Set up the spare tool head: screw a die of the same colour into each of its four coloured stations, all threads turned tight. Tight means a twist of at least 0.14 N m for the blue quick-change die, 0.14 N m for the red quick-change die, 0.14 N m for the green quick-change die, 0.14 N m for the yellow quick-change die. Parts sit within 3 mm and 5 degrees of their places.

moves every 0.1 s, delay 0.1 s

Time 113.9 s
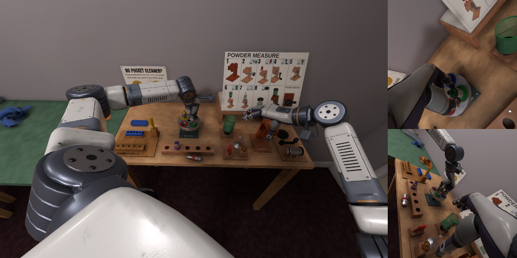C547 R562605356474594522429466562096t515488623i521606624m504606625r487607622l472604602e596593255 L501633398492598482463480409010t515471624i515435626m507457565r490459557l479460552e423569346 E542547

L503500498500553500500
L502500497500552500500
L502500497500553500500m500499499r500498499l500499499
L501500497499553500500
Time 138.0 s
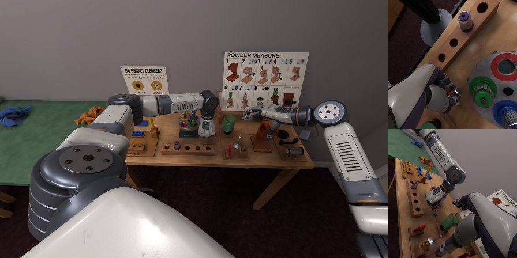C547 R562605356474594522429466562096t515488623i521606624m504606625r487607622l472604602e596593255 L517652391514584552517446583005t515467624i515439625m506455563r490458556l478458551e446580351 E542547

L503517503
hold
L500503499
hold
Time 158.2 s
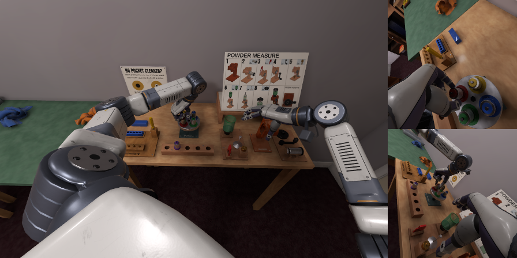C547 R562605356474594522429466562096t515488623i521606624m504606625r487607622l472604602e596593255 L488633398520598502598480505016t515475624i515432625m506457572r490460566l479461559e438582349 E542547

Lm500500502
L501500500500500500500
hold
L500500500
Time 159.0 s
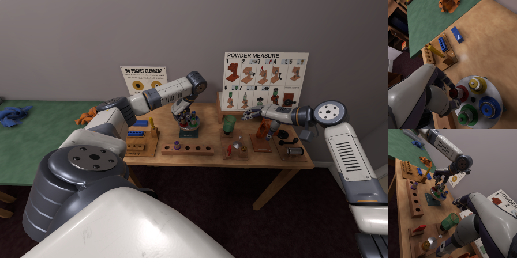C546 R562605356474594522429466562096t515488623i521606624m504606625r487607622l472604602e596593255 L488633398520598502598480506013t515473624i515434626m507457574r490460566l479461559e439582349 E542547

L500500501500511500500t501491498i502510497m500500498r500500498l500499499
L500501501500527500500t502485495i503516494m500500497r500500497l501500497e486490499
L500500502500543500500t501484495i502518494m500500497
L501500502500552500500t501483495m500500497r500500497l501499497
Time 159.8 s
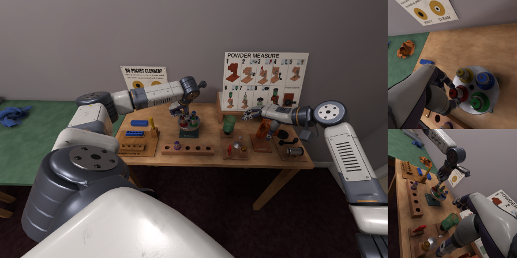C546 R562605356474594522429466562096t515488623i521606624m504606625r487607622l472604602e596593255 L488633398513598485564480426010t515471624i515435625m507457569r490460561l479460555e426575346 E542547

L503500500500560499500m500500497r500499497l500499498
L503500500500559500500
L503500499500558500500t501484495m500500497l500499498
L503500499500555499500m500499498r500499499
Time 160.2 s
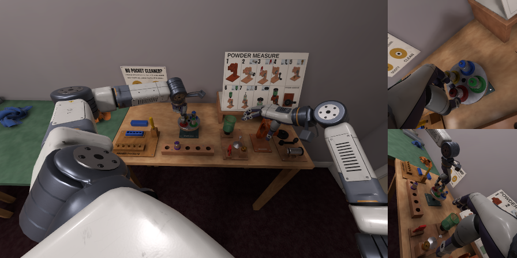C547 R562605356474594522429466562096t515488623i521606624m504606625r487607622l472604602e596593255 L488633398498598480491480402010t515471624i516435625m507457565r490459558l479460552e416568342 E542547

L502500499500553499500
L502500498500551500500
L502500498500551500500t502484495m500499499r499499499l500499500
L501500498500553500500e510506506
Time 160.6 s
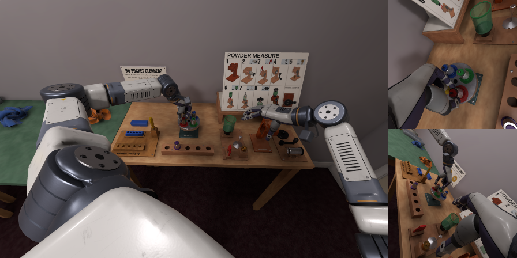C547 R562605356474594522429466562096t515488623i521606624m504606625r487607622l472604602e596593255 L488633398485598486428480433011t515471624i516435625m507456563r490458557l478459551e413565341 E542547

L501500498500554500500
L501500497500556500500
L500500497500558500500
L500500497500559500500
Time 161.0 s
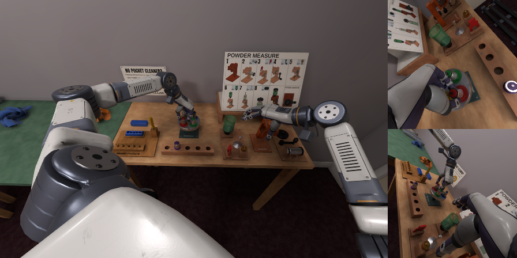C547 R562605356474594522429466562096t515488623i521606624m504606625r487607622l472604602e596593255 L488633398480598500402480498011t515471624i516435625m507455563r490458556l478458551e418569344 E542547

L499500497500559501500e533510515
L499500498500560501500
L498500498500560501500
L498500498500560501500
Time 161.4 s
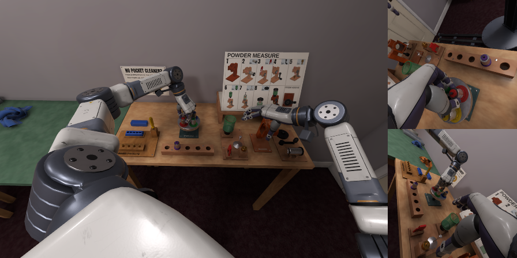C547 R562605356474594522429466562096t515488623i521606624m504606625r487607622l472604602e596593255 L489633398486598514431480569011t515471624i516436625m507455563r490458556l478458551e430573349 E542547

L497500499500559501500
L497500500500555501500
L498500500500549501500e513495505
L498500500500533500500
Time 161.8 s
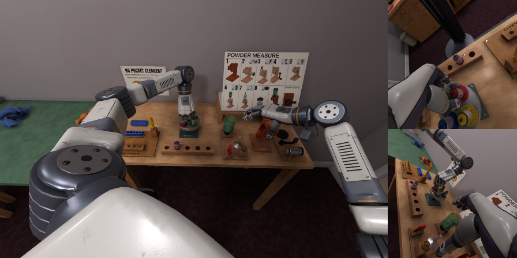C547 R562605356474594522429466562096t515488623i521606624m504606625r487607622l472604602e596592255 L488633398500598520501480598011t516472624i516436625m507455563r490458556l478458551e441574352 E542547

L499500501500515500500
hold
hold
Lt501485496i502515496
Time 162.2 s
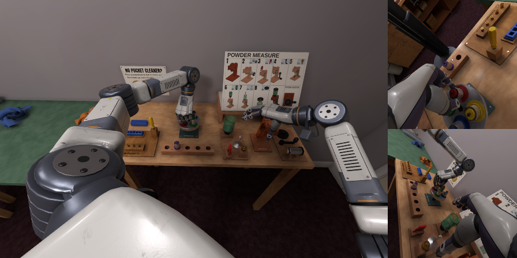C546 R562605356474594522429466562096t515488623i521606624m504606625r487607622l472604602e596592255 L488633398506598518530481594011t516472624i516436625m507455563r490458556l478458551e443573353 E542547

L500499500500496500500t500493498i500507498
L500499500500481500500t500501500i500499500
L501498500501465500500t500503500i500498500
L502498500501452500500i501498500
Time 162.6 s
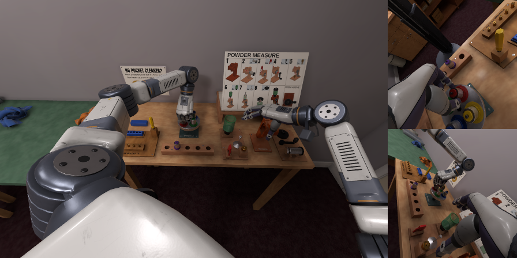C547 R562605356474594522429466562096t515488623i521606624m504606625r487607622l472604602e596592255 L488633398502598519514481597013t515473624i515434626m507455563r490458556l478458551e442573353 E542547

L502499500500444500500
L502500501500441499500
L501500501500441499500e468495489
L501499501500441499500
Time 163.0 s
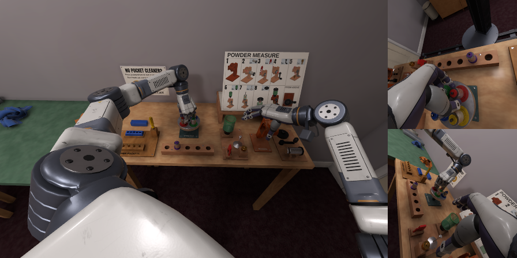C547 R562605356474594522429466562096t515488623i521606624m504606625r487607622l472604602e596592255 L488633398488598516444480580016t515475624i516433625m507455563r490458556l478458551e435574351 E542547

L501499501500441500500
L501500502500440500500
L501500502501441499500
L500500502501443499500
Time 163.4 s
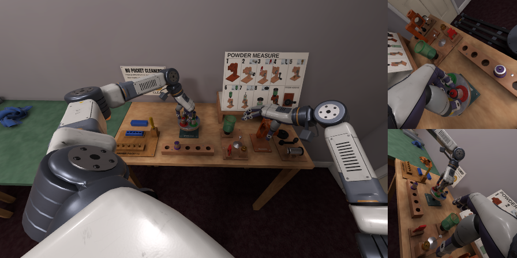C546 R562605356474594522429466562096t515488623i521606624m504606625r487607622l472604602e596593255 L488633398479598502403479515016t515475624i516433626m507455563r490458556l478458551e423571346 E542547

L500500501500447499500
L500500501500448499500
L499500501500448500500
L499500501500448500500
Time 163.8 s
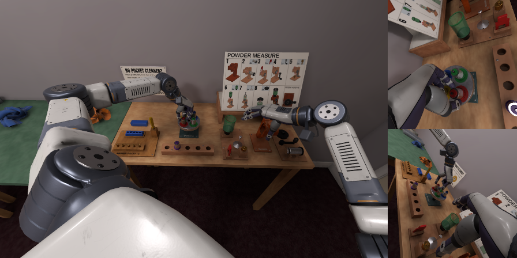C546 R562605356474594522429466562096t515488623i521606624m504606625r487607622l472604602e596593255 L488632398483598489418480446016t515475624i516433625m507455563r490458556l478458551e414566342 E542547

L499500501500447500500m500501503r500501502l500501501
L498500501500446500500i499500500e506502504
L498500501500444500500l500500501
L498500501500442500500r500500501l501500501
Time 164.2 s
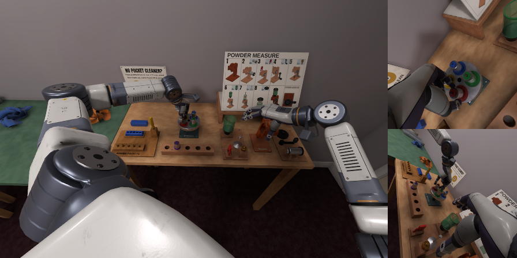C547 R562605356474594522429466562096t515488623i521606624m504606625r487607622l472604602e596592255 L488633398495598480475480405016t515475624i516432626m507456565r490459558l478459552e414565341 E542547

L499500500500440500500
L499500500500440500500
L499500499500440500500m500500502r500500502l500500502
L499501498500440500500m500500504l500502502
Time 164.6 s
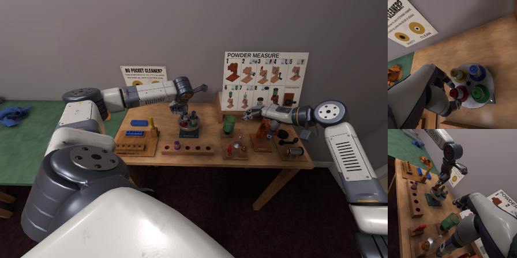C547 R562605356474594522429466562096t515488623i521606624m504606625r487607622l472604602e596592255 L488632398511598483551480416016t515475624i515432626m507456566r490459559l478459553e421571345 E542547

L499502498499440500500m500500502r500500503l500502503e533518510
L499502498499442500500m500500502r500499503l501501503
L500502498499449501500m499500502r500499503l501501504
L500502498499459501500r500500502
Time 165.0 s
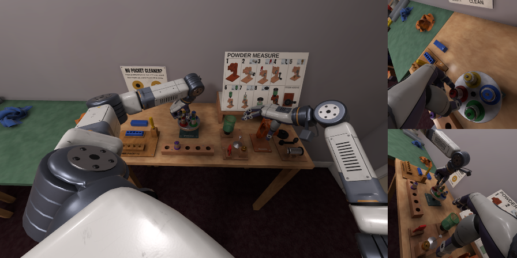C547 R562605356474594522429466562096t515488623i521606624m504606625r487607622l472604602e596592255 L488633398520598496596480478016t515475624i515432626m507456569r490458562l478461557e433578348 E542547

L500501499499476500500m500500502r500500502l500500502
L500500499500491500500m500500502r500501501
Lm500500502r500501501
Lm500500502r500501501
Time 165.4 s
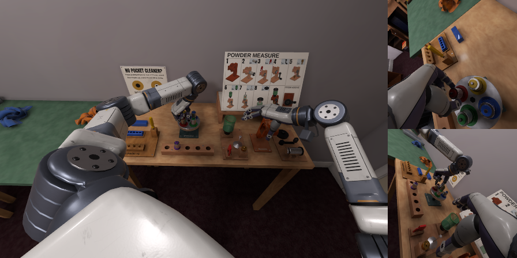C547 R562605356474594522429466562096t515488623i521606624m504606625r487607622l472604602e596592255 L488633398520598502598480507015t515475624i515432626m506456571r490459565l478461559e439582349 E542547

Lt500498500i500503500m500500503r500501501
Lt499496500i500506500
L500500500500501500500
L500500500500502500500t499500500i500502499
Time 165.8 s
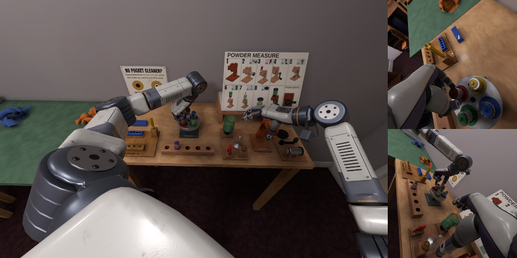C547 R562605356474594522429466562096t515488623i521606624m504606625r487607622l472604602e596592255 L488633398520598502598480507013t515473624i515434626m506457574r490460566l478461559e439582349 E542547

L500500500500502500500t501494499i501508498m500500499
L501500501500514500500t501487496i502514495m500500497r500500497l501500497
L501500501500530500500t502483495i503518494
L501500502500545500500t501484495m500500497r500500497e477485497
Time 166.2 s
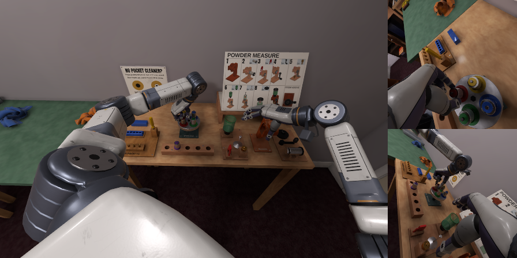C547 R562605356474594522429466562096t515488623i521606624m504606625r487607622l472604602e596592255 L488633398519598499598481494011t516472624i515435625m506456572r490460564l479461558e438581349 E542547

L501500502500554500500i503518494m500500497r500500497l501499498
L501499502500558500500m500500497l501499498
L502500502500559499500m500500497r500500497l500500498
L502500501500559499500m500500497r500500497l500500498
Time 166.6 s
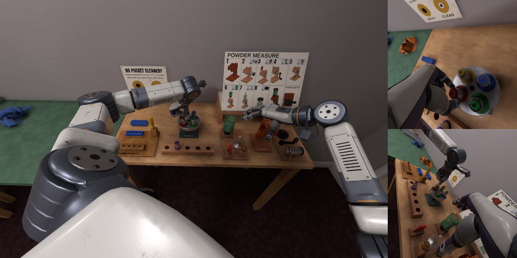C547 R562605356474594522429466562096t515488623i521606624m504606625r487607622l472604602e596592255 L488633398514598486569481430011t516471624i515435625m507456569r490460561l479460555e428575347 E542547

L503499501500560500500
L503499500500560500500m500500497r500499497l500499498
L503500500500559500500
L503499499500557499500m500500497l500499498
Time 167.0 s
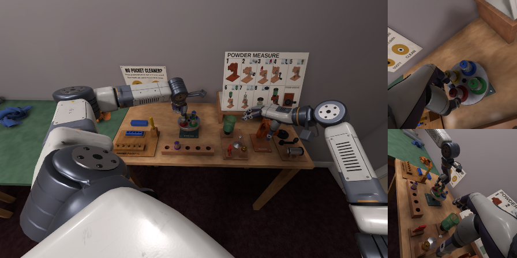C547 R562605356474594522429466562096t515488623i521606624m504606625r487607622l472604602e596592255 L488633398499598480497480402011t515471624i515435625m507456565r490459558l479460553e417568343 E542547

L502499499500554499500
L502500499500552499500m500499498r500499499l500499499
L502500498500552500500
L501499498500552500500
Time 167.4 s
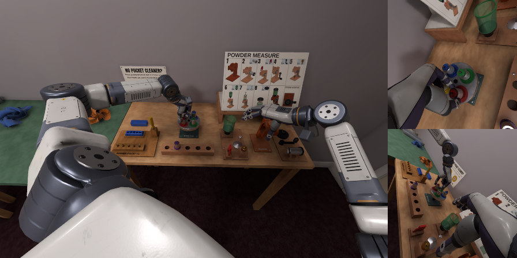C547 R562605356474594522429466562096t515488623i521606624m504606625r487607622l472604602e596592255 L488633398486598485432480430011t515472624i515435625m507456563r490459556l478458551e413565341 E542547

L501499498500553500500r499498499e510504506
L501500498500553500500
L500500498500556500500
L500500497500558500500
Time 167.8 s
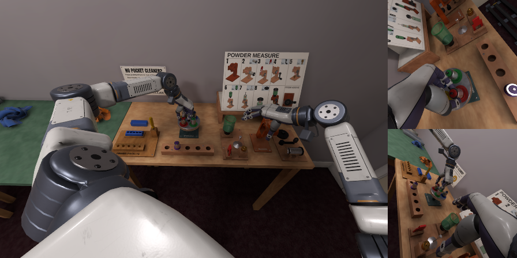C547 R562605356474594522429466562096t515488623i521606624m504606625r487607622l472604602e596592255 L489634398480598498402480492011t516472624i515436625m507455562r490457555l478458551e417567343 E542547

L499500497500559500500
L499500498500559500500
L498500498500560500500
L498499498500560501500
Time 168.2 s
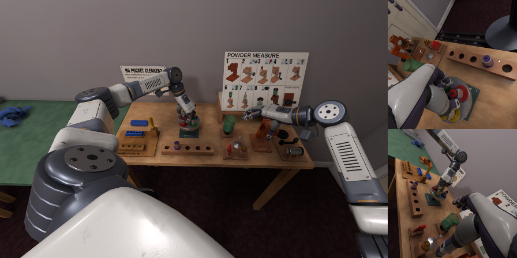C547 R562605356474594522429466562096t515488623i521606624m504606625r487607622l472604602e596592255 L489634398486598513426481565011t516472624i515436625m507455562r490457555l478458551e428573348 E542547

L498500499500560501500
L498500499500559501500e525497509
L498499500500554500500
L498499500500546500500
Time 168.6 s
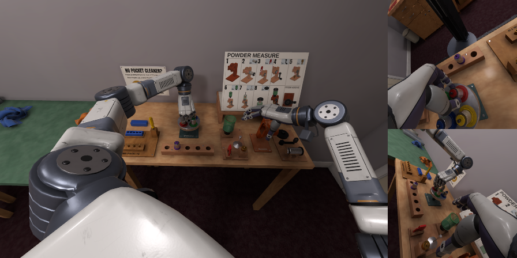C547 R562605356474594522429466562096t515488623i521606624m504606625r487607622l472604602e596592255 L488634398499598519496480598011t516472624i515436625m507455562r490457555l478458551e439574352 E542547

L499499500500529500500
hold
hold
L500499500501500500500
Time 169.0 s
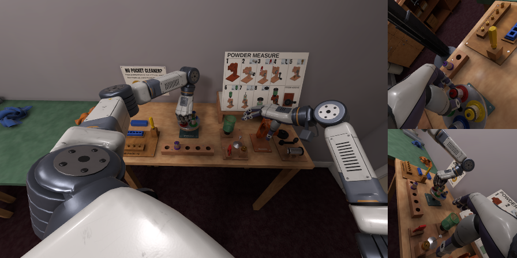C547 R562605356474594522429466562096t515488623i521606624m504606625r487607622l472604602e596592255 L488634398506598518529481594011t516472624i515436625m507455562r490457555l478458551e443573353 E542547

hold
hold
Lt500491498i502510498
L500499500500496500500t500499500i500501500
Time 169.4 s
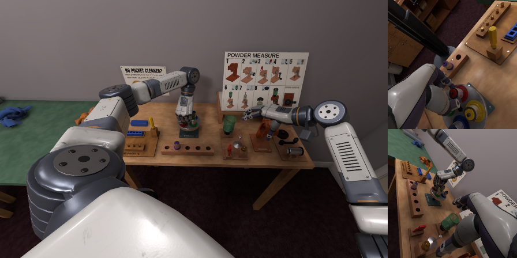C547 R562605356474594522429466562096t515488623i521606624m504606625r487607622l472604602e596592255 L488634398506598519529480594011t516472624i515436625m507455562r490457555l478458551e442573353 E542547

L501498500500481500500t500502500i500498500
L501498500500465500500
L501499500500451500500
L501500500500444500500e478499493
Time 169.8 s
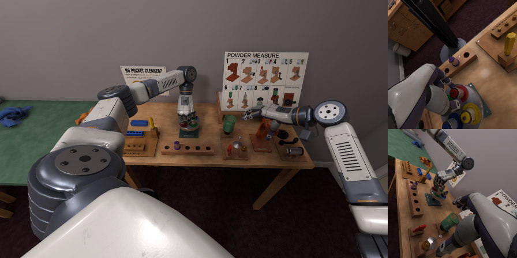C547 R562605356474594522429466562096t515488623i521606624m504606625r487607622l472604602e596593255 L488633398500598520498480598015t516474624i515433625m507455562r490457555l478458551e441574353 E542547

L502500501500440500500
L502499501500440500500
L501500501500440499500
L501499502500440499500
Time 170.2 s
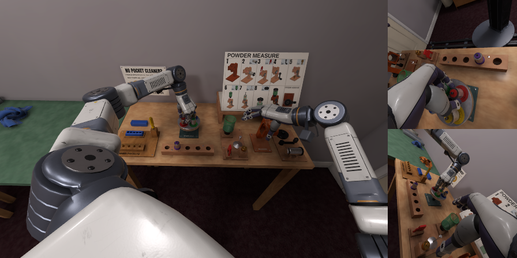C547 R562605356474594522429466562096t515488623i521606624m504606625r487607622l472604602e596593255 L489633398485598513428480567015t516474624i515433625m507455562r490457555l478458551e432574350 E542547

L501500502500440499500
L500500502501441500500e469481487
L500500501501443500500
L500500501500446499500
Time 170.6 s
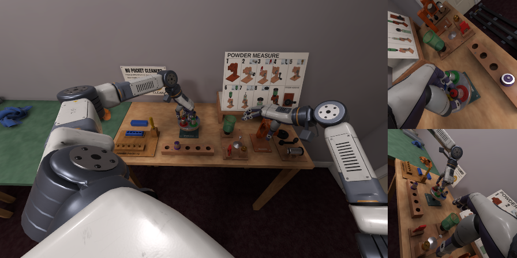C547 R562605356474594522429466562096t515488623i521606624m504606625r487607622l472604602e596592255 L488633398479598499402479493015t516474624i515433625m507455562r490457555l478458551e419569344 E542547

L500500501500448499500
L499500501500449499500
L499500501500449500500
L499500501500449500500
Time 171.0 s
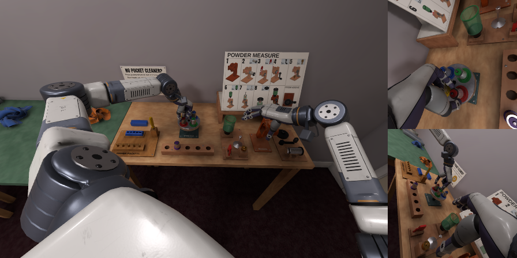C547 R562605356474594522429466562096t515488623i521606624m504606625r487607622l472604602e596592255 L488633398486598486430480431015t516474624i515433625m507455562r490457555l478458551e413564341 E542547

L499500501500447500500
L498500501500444500500
L498501501500441500500
L498501500500440500500
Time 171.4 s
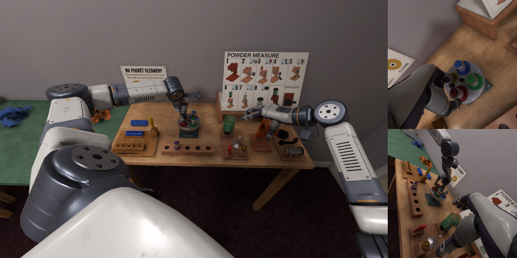C546 R562605356474594522429466562096t515488623i521606624m504606625r487607622l472604602e596592255 L488633398499598480494480402015t516474624i515433625m507455562r490457555l478458551e415566342 E542547

L499501499500439500500e526518511
L499501499500439500500
L499501499500441500500
L499501498499446501500
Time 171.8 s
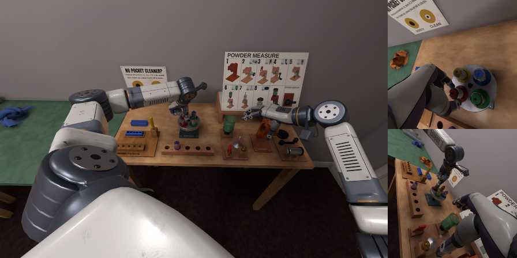C546 R562605356474594522429466562096t515488623i521606624m504606625r487607622l472604602e596592255 L488633398514598486568480429015t516474624i515433625m507455562r490457555l478458551e424573346 E542547

L499501498499455501500
L500501499499472500500
hold
L500500500500498500500
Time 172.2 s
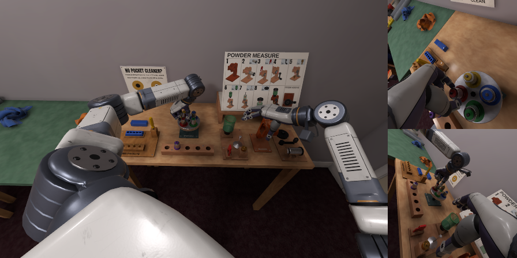C547 R562605356474594522429466562096t515488623i521606624m504606625r487607622l472604602e596593255 L488633398519598495594480473015t516474624i515433625m507455562r490457555l478458551e433579348 E542547

hold
hold
L500500500500501500500t499496500i500504500m499501512r500503511l501503509
hold
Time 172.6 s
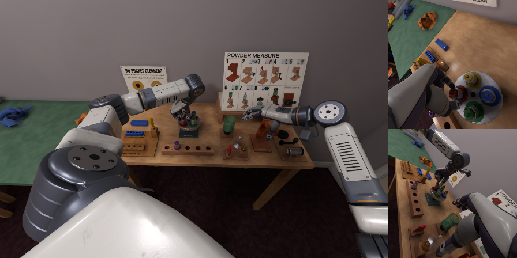C547 R562605356474594522429466562096t515488623i521606624m504606625r487607622l472604602e596593255 L488633398519598495594480473015t516474624i515433625m507455563r490457556l478458551e434579348 E542547

L500500500500502500500t499496500i500499500
L500501500500505500500t500494499i501507498m500499503r500500502l500500502
L500501500500520500500t501481494i503520493m500500498r500500498l500499498
L500501501500536500500t503470488i506532487m500500497r500500497l501500497e481486497
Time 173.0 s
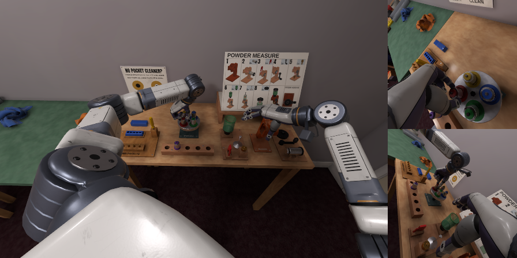C546 R562605356474594522429466562096t515488623i521606624m504606625r487607622l472604602e596593255 L488633398519598494593480468012t516471624i515434625m506456574r490460566l478461560e433579348 E542547

L501500501500546500500m500500497r500500497l501499497
L501500501500549500500t503470487i506531486m500500497r500500497l501499497
L501500500500549500500t502468486i506531486m500500497r500500497
L501500500500549500500m500500497r500500497l500500498
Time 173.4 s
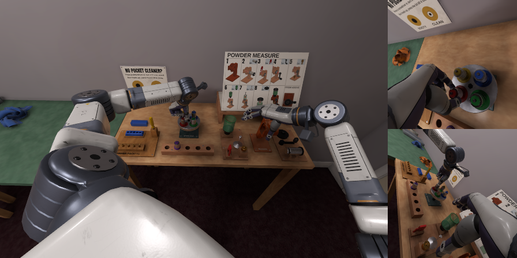C547 R562605356474594522429466562096t515488623i521606624m504606625r487607622l472604602e596593255 L488633398511598484557480421010t517470624i515436625m506456570r490460562l479460556e425574346 E542547

L501500500500549500500m500500497r500499497l500500498
L501500500500549499500
L501500500500549499500m500500497r500499497l500499498
L501500500500549499500
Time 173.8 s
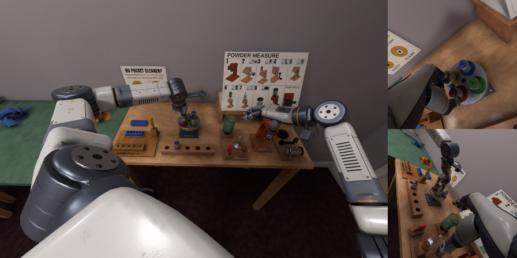C546 R562605356474594522429466562096t515488623i521606624m504606625r487607622l472604602e596592255 L488634398499598480496480402009t517470624i515435625m506456567r490459559l478460553e417568343 E542547

L501500500500549500500m500500497r500499498l500499498
L501500500499549500500
L501500500499549500500
L501500500500549499500t500469486i506532485m500499499r500499499
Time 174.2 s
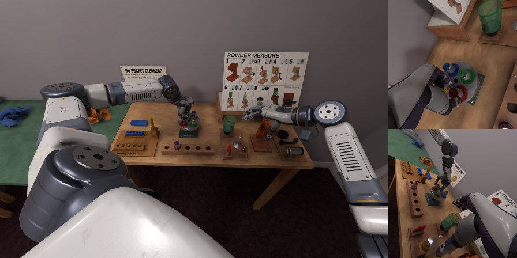C546 R562605356474594522429466562096t515488623i521606624m504606625r487607622l472604602e596593255 L488634398486598485436480426009t517470624i515435625m506456564r490458557l478459551e413565341 E542547

L501500499500549499500
L501500499500549500500e512506507
L501500500499549500500
L500500500499549500500
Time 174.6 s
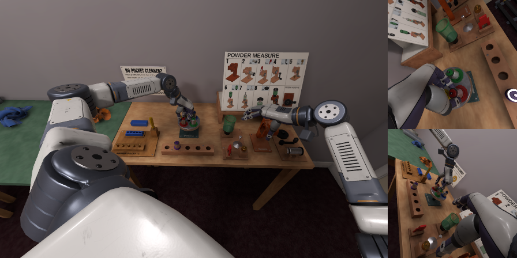C546 R562605356474594522429466562096t515488623i521606624m504606625r487607622l472604602e596593255 L488634398480598497404480482010t517470624i515436625m506455563r490457556l478459551e416566343 E542547

L500500499499549500500
L500500499500546500500
L501500500500536500500
L501500500500526501500
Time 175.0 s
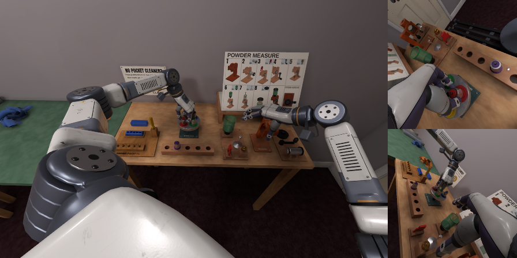C546 R562605356474594522429466562096t515488623i521606624m504606625r487607622l472604602e596592255 L488634398483598509412481543010t517470624i515436625m506455563r490457556l478459551e424571346 E542547

L501500500499518501500
L501500500499516501500
L501500500500516501500
L501500500500516500500
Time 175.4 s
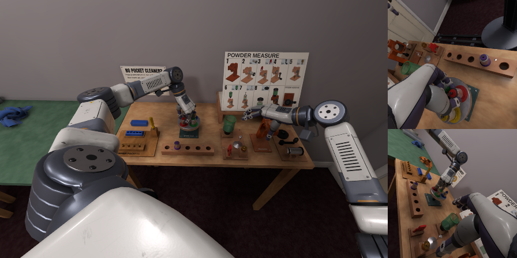C546 R562605356474594522429466562096t515488623i521606624m504606625r487607622l472604602e596592255 L488634398485598513426481564010t517470624i515436625m506455563r490457556l478459551e429573348 E542547

L501500500500516500500
L501500500500517501500
L501500500500517501500
L501500500500515501500
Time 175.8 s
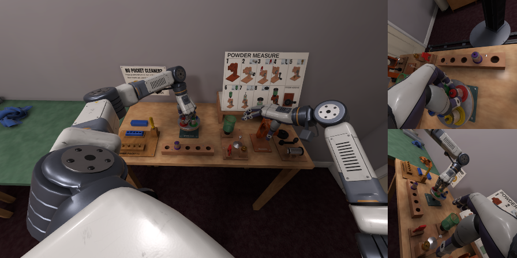C546 R562605356474594522429466562096t515488623i521606624m504606625r487607622l472604602e596592255 L489634398489598516442480579010t519470624i515436625m506455563r490457556l478459551e433574350 E542547

L501500500500510500500
Lt496469486
hold
hold
